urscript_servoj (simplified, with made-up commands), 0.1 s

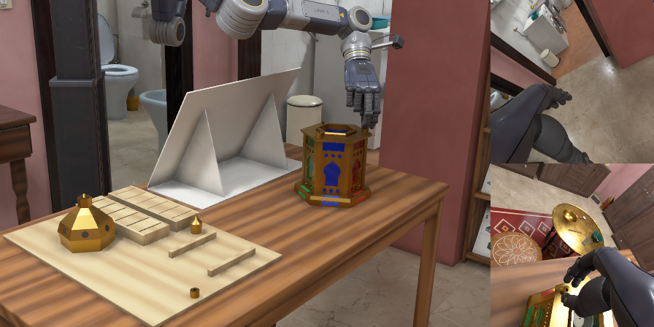R joints 15 55 -65 43 14 -94 112, 600 -275 188, 0 -1 -100, 5 -100 1, 14, tips 15 33 125, 24 61 125, 6 63 126, -11 43 56, -22 42 51. L joints 79 20 -11 119 9 -102 -3, 243 549 354, 0 0 -100, -50 -86 0, 96, tips 15 12 123, 21 -106 124, 4 -106 125, -13 -107 122, -28 -104 102. Torso joints 792. Base. Camera 283 -1621 553, 3 94 -33, 100 -3 1
right: servoj([0.2681, 0.9686, -1.1262, 0.7439, 0.2455, -1.6366, 1.9623])
right: rq_move(217)
right: set_thumb([0.015, 0.033, 0.125])
right: set_index([0.024, 0.061, 0.125])
right: set_middle([0.006, 0.063, 0.126])
right: set_ring([-0.011, 0.043, 0.056])
right: set_little([-0.022, 0.042, 0.051])
left: servoj([1.3861, 0.3489, -0.1890, 2.0823, 0.1542, -1.7800, -0.0610])
left: rq_move(0)
left: set_thumb([0.015, 0.012, 0.123])
left: set_index([0.021, -0.106, 0.124])
left: set_middle([0.004, -0.106, 0.125])
left: set_ring([-0.013, -0.107, 0.122])
left: set_little([-0.028, -0.104, 0.102])
set_torso([0.792])
set_base([0.000, 0.000, 0.0000])

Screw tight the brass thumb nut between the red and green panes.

right: servoj([0.4852, 0.8891, -1.2605, 1.0359, 0.1909, -1.4813, 1.6432])
right: rq_move(208)
right: set_thumb([0.015, 0.031, 0.125])
right: set_index([0.024, 0.062, 0.125])
right: set_ring([-0.010, 0.041, 0.060])
right: set_little([-0.021, 0.040, 0.055])
set_base([0.000, 0.000, 0.0002])
